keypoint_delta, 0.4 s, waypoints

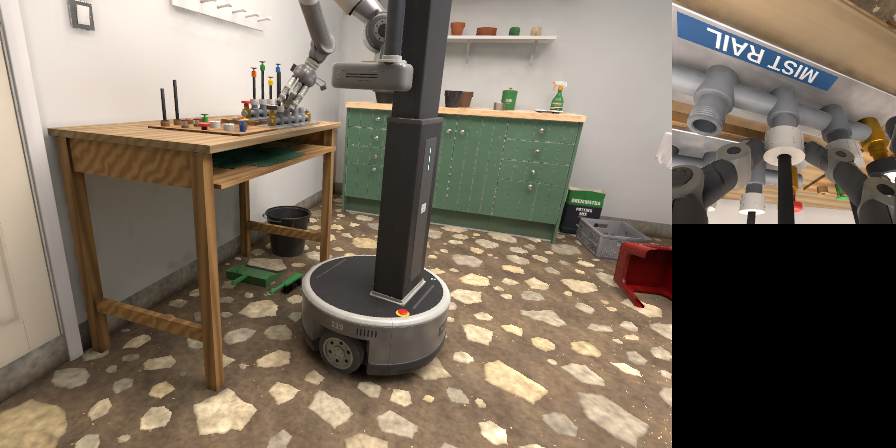R -199 69 1775, -50 86 -5, 3 -5 -100, 33, tips 0 -29 175, 30 99 175, 0 27 178, -30 95 176. Base. Camera 999, 1 32 95, 100 -5 0

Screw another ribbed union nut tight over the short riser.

R483500536498501426564500439t500497500i500500500m500502500r500500500 B500500500
